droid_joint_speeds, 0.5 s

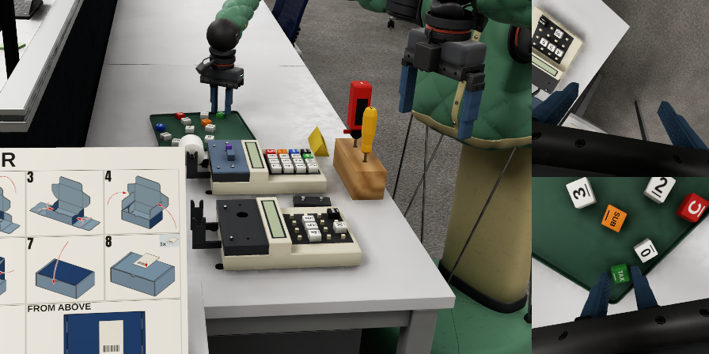R joints 102 85 -117 128 -99 78 10, 534 -465 30, 0 0 -100, 56 -83 0, 30. L joints 109 67 -91 103 -79 105 -143, 715 465 354, 0 0 -100, 0 100 0, 110. Torso joints 523. Base. Camera 1479 1145 711, -51 -74 -43, -84 55 5

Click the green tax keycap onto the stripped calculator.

[-0.02, 0.00, -0.01, 0.00, -0.01, -0.02, 0.00, 1.00, 0.00, 0.00, 0.00, 0.00, 0.00, 0.00, 0.00, 0.00, 0.000, 0.000, 0.000, 0.000]
